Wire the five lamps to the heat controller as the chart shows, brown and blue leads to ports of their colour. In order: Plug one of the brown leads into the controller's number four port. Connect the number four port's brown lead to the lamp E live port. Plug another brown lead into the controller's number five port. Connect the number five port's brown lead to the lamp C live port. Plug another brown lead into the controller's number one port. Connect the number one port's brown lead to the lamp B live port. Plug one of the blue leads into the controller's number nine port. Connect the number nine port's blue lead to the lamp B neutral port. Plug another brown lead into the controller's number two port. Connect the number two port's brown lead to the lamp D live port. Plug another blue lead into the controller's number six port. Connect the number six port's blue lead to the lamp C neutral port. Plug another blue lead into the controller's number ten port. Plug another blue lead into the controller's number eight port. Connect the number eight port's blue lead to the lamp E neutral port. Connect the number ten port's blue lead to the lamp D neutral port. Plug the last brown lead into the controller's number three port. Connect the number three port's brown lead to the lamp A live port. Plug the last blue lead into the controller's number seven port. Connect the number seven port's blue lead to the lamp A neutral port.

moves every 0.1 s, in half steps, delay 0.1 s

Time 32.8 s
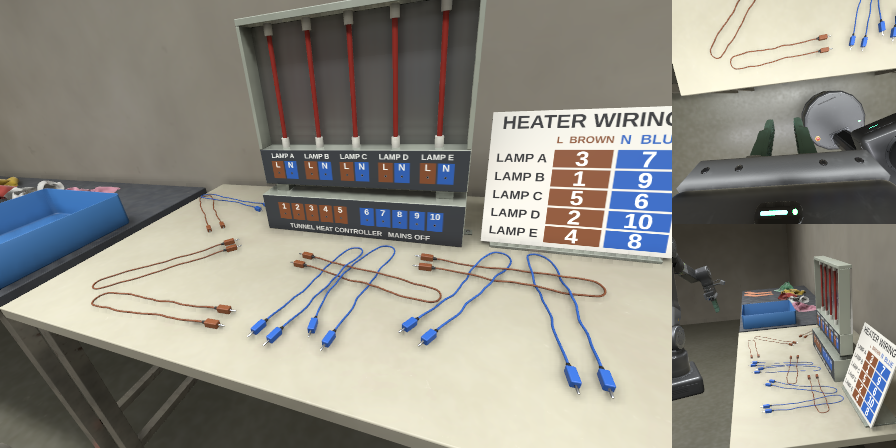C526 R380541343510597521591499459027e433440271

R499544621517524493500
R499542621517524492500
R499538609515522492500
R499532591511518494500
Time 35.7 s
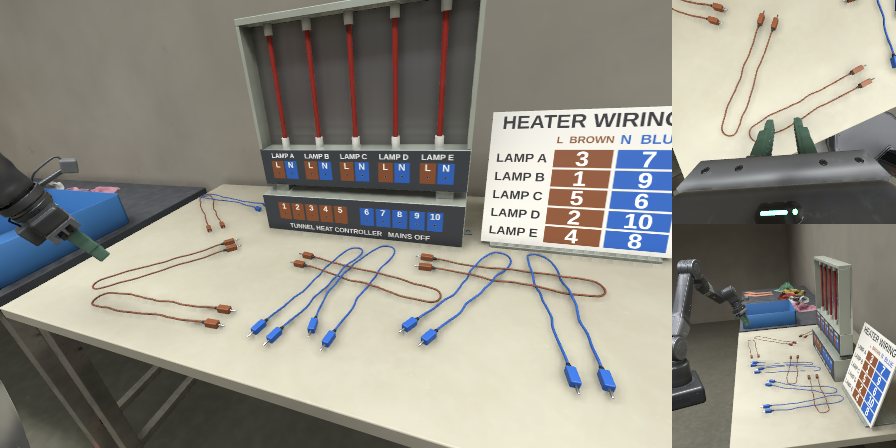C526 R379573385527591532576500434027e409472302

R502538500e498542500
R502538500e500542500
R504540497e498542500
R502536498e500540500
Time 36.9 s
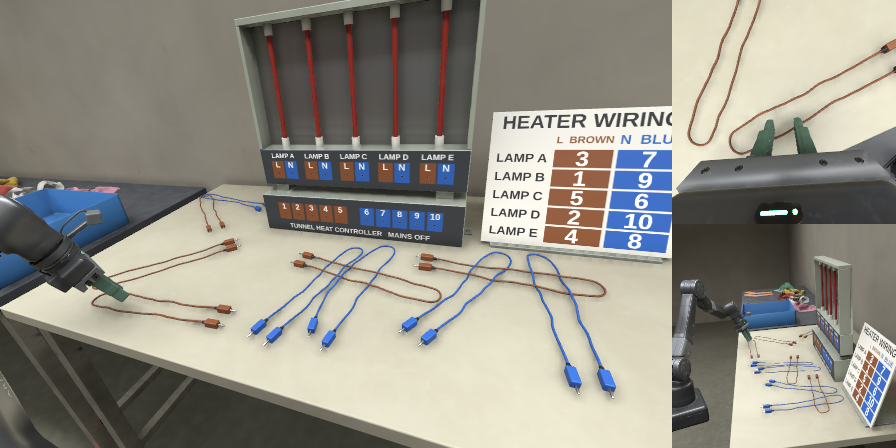C526 R379596385527591532576500434027e409498301

hold
hold
hold
R506490499
R514480500500496500500
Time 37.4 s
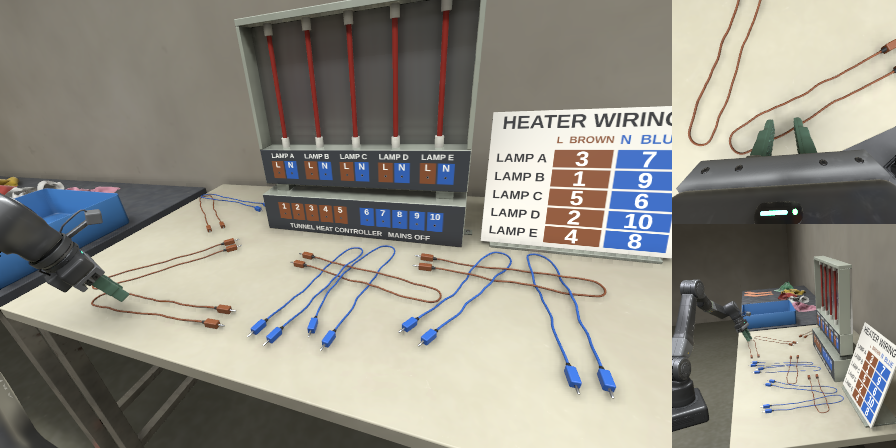C526 R379596385527591532576500434027e410497301

R533468503500490500500
R555460504500482500500
R582454508500474500500
R603456512500468500500
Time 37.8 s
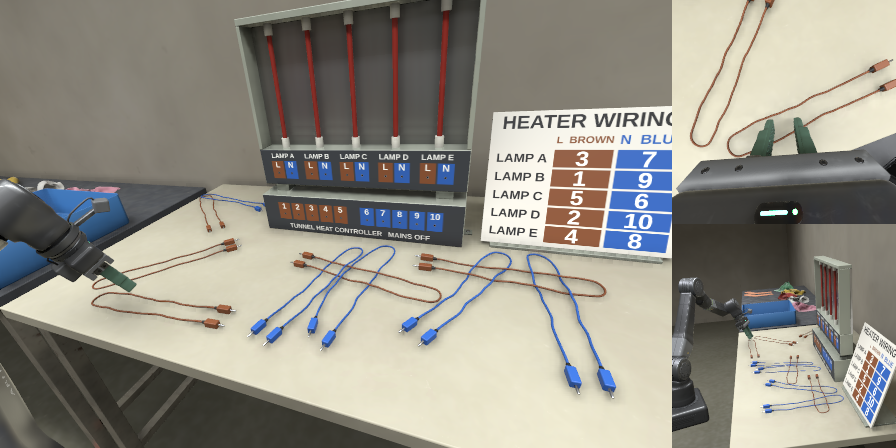C526 R386590386525591534581500441027e416493298

R613464514502466500500
R617472514502464500500
R621482513500462500500
R625488514500462500500
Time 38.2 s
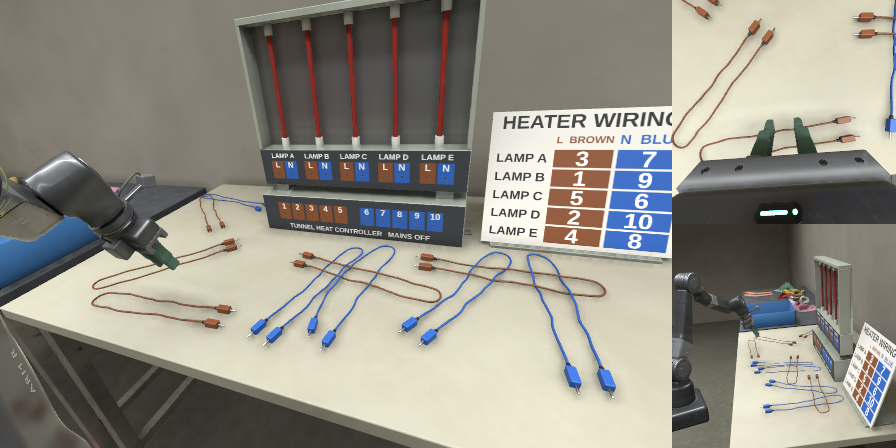C526 R410582389515591539593501464027e433485292

R625492514500464498500
R623494515500464498500
R623494515500464498500
R625492514502462498500
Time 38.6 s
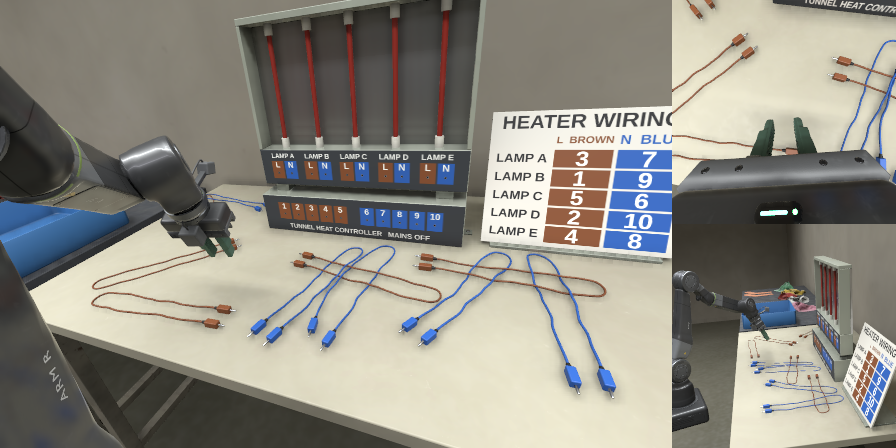C526 R437580392503591542600501492027e445481288

R623494515502462500500
R623494515500464500500
R623494515500462498500
R623494515500462498500
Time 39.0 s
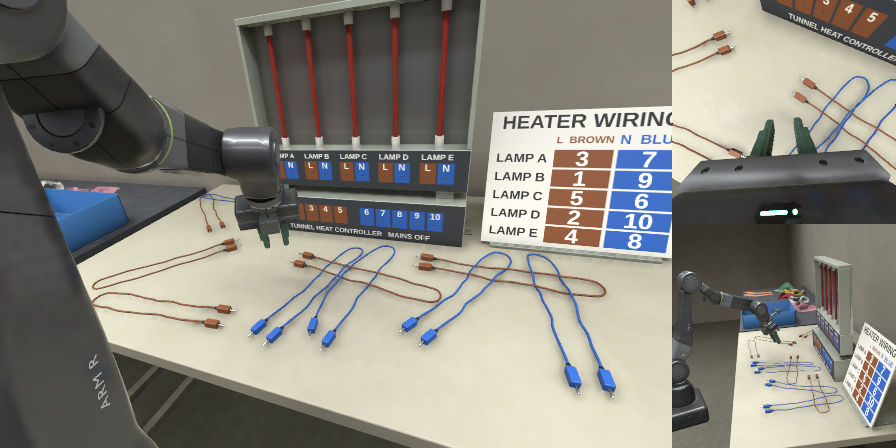C526 R469579397489590541597501524027e458483293

R623496515500462498500
R623496515500462498500
R623494515500462498500
R623494515500464500500
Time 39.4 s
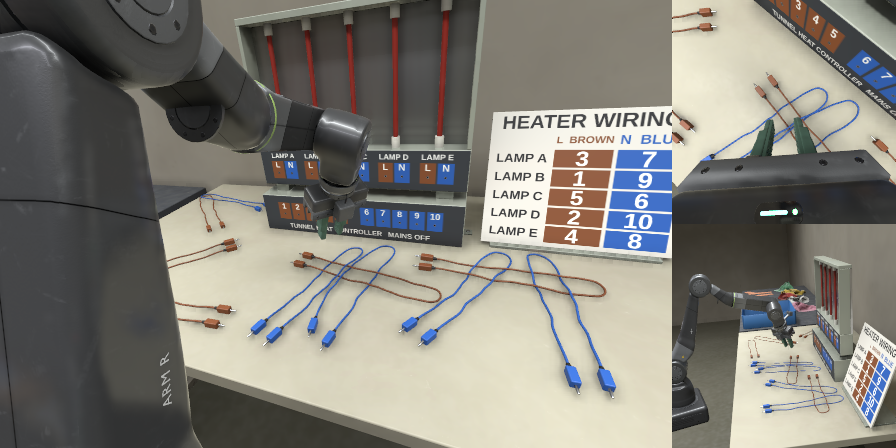C526 R493578400479591537588501548027e468487301

R623494515502464500500
R621494515502464498500
R617496514500464498500
R613502514500466500500
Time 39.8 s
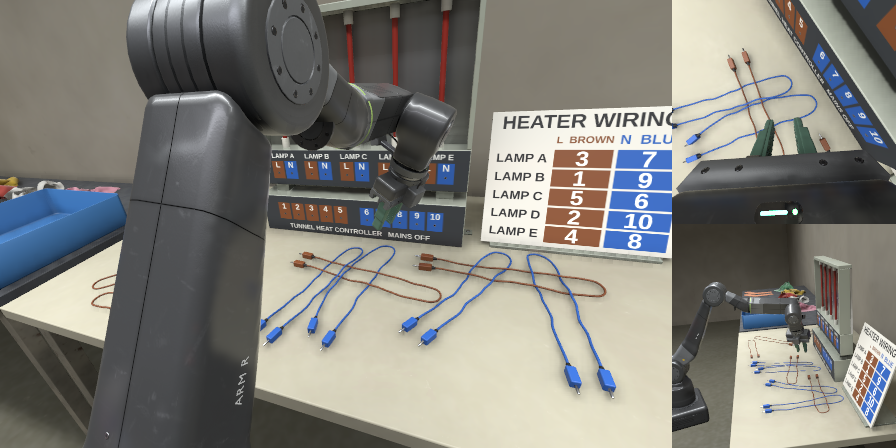C526 R521577403470590530571500571027e485497314

R601510512500472500500
R582520508500478500500
R555524506502486500500
R535526505502494500500
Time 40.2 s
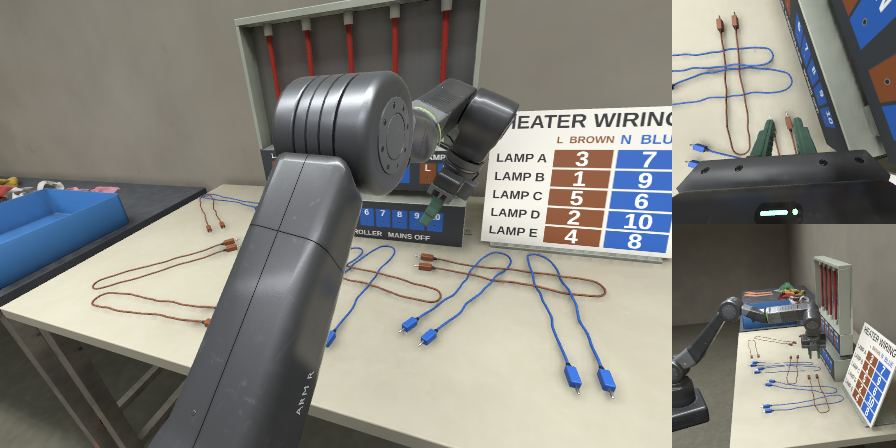C526 R546580406463590522552501585027e504517326

R521518503500498498500
R514514500500498498500
R506508499
R502504500
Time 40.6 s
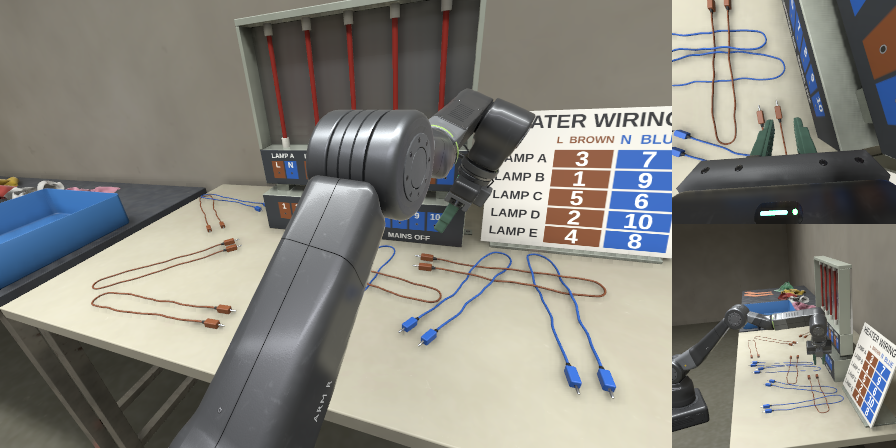C526 R550584407463591521550500587027e506521328

hold
hold
R498498498
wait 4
R496498499
hold
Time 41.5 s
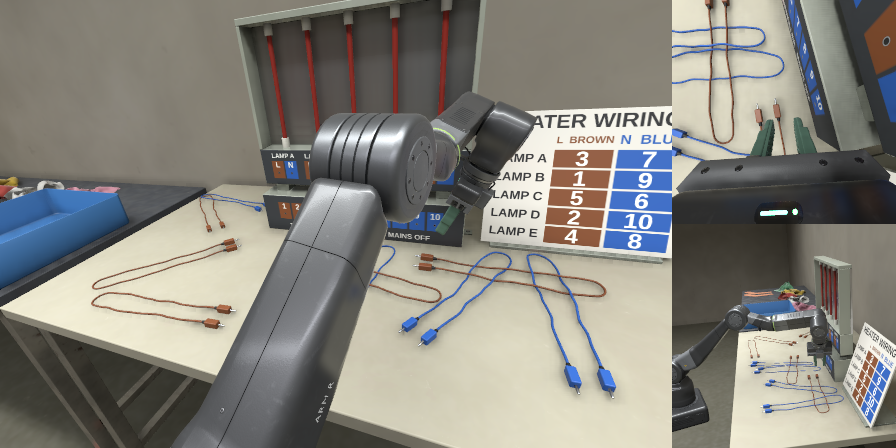C526 R551585407463591521550500587027e507522328

hold
hold
R492510497500498500500
R484528498500494500500
R473548498500488500500
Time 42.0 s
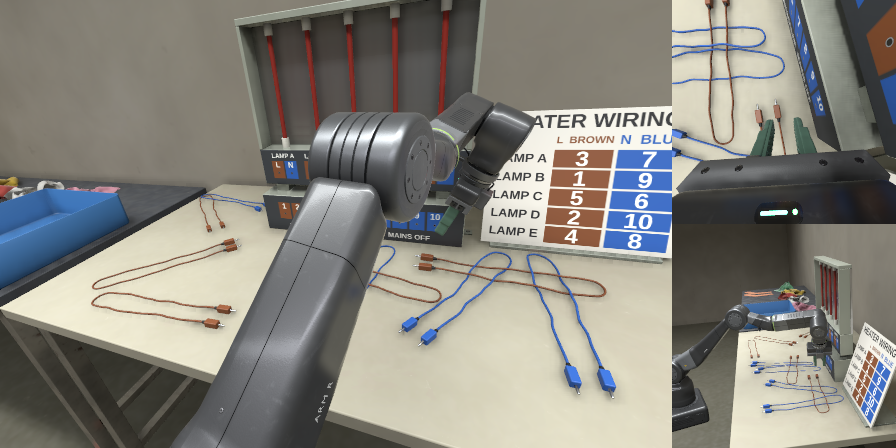C526 R549587407463591520549500587027e506521329

R469560496500486500500
R473560496500488500500
R479550497500492500500
R486532500
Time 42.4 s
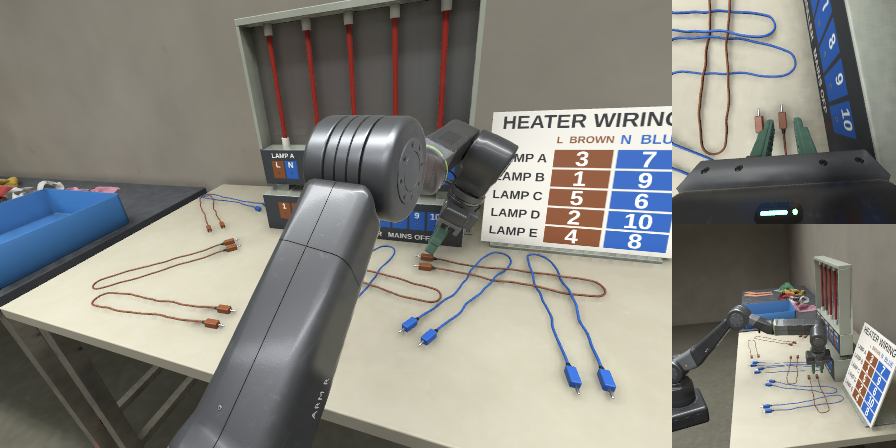C526 R544598407461591517541500591027e505522330

R492518499
hold
hold
R500498498500500500473
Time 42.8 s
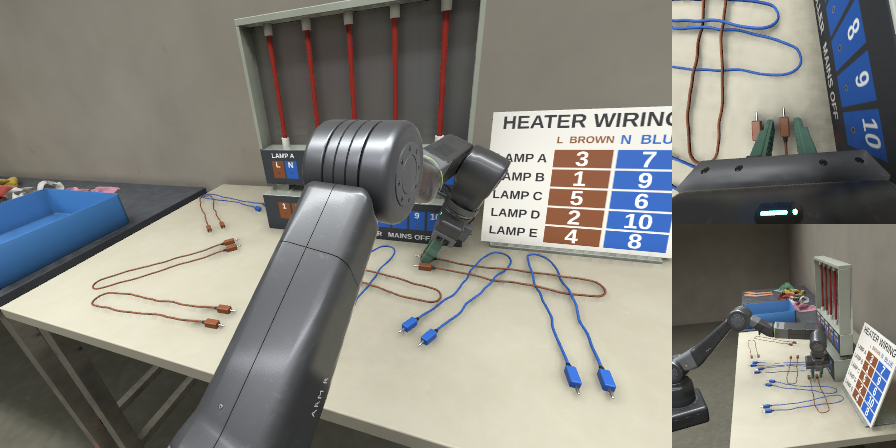C526 R542604407461591516540500592027e505523331

hold
hold
hold
hold
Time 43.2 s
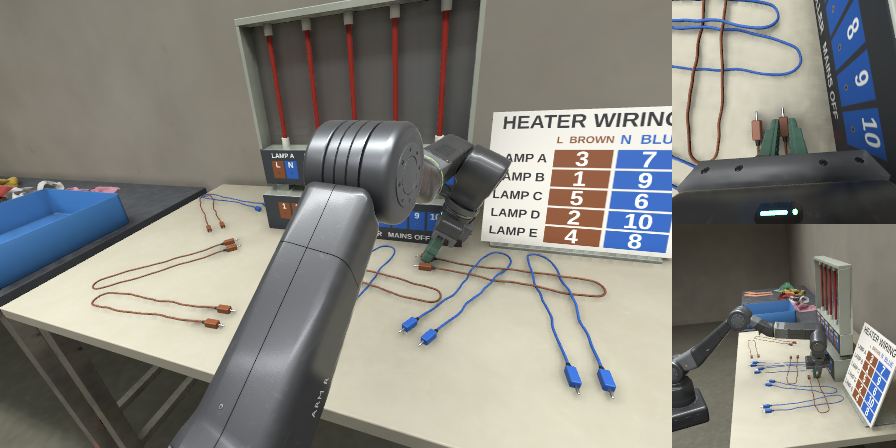C526 R543604407461590516540501592012e505524331

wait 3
R498490498
R498478498502502500500
R494458501502504500500
R490442501500508500500
R477430507500520500500
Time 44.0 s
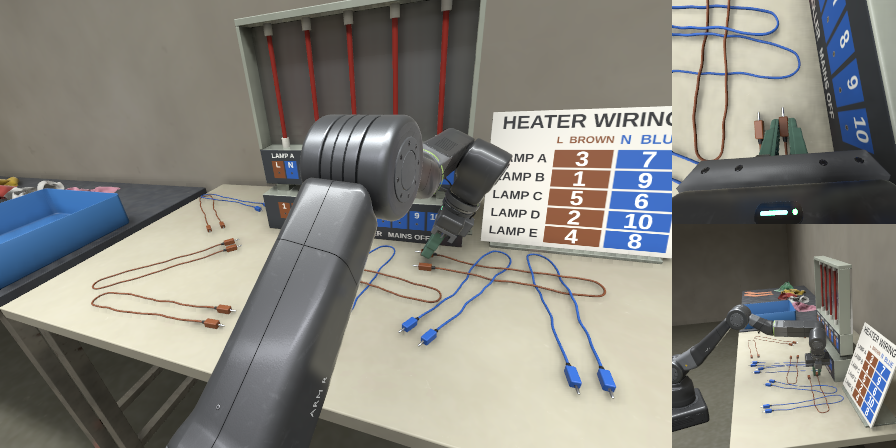C526 R542599407461590518541500591012e504521330

R460426514500532500500
R436434519500544500500
R416448522500552500500
R402464522500558500500
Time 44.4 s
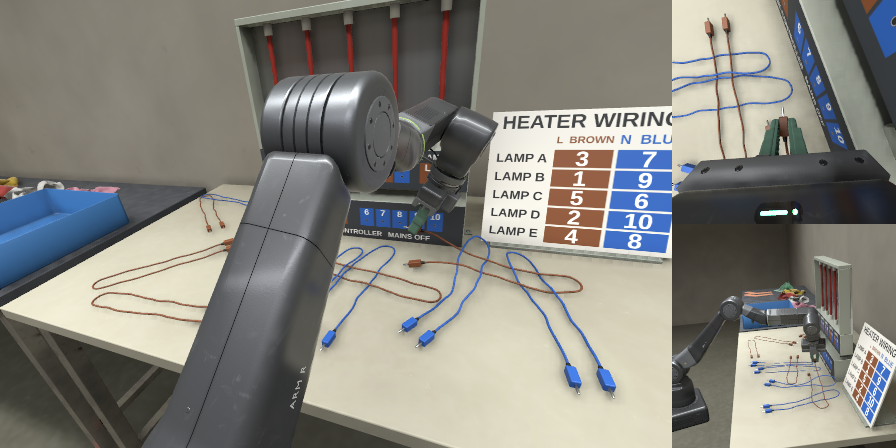C526 R531583411468590528566500575012e491506322

R394478521500560500500
R390488522502562500500
R388492520502562500500
R390498522500562500500
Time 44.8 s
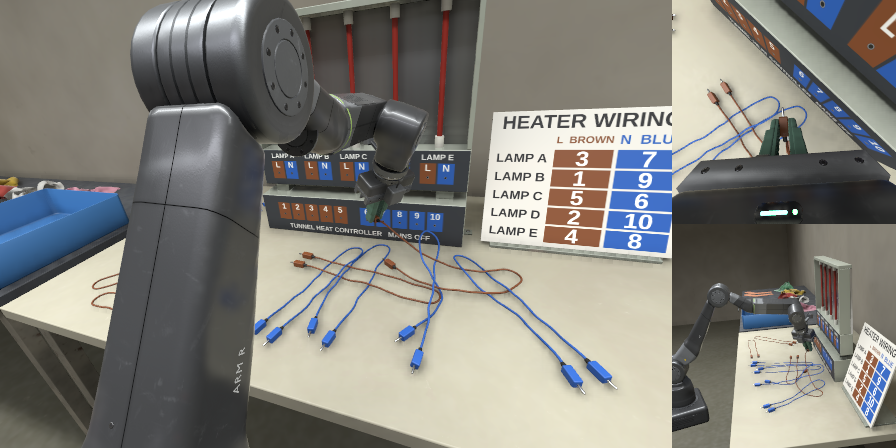C526 R511579416482590539590500543012e477497316

R396506525500562500500
R407522529502560502500
R424538535502558502500
R449546542502550500500
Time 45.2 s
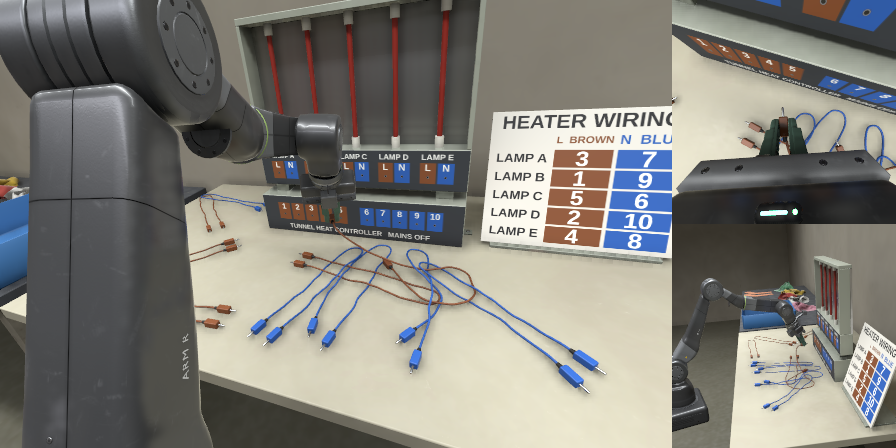C526 R486583423504590543600500492012e459494316

R470544545502540500500
R487532538502528502500
R500518528500516500500
R505506520500506500500
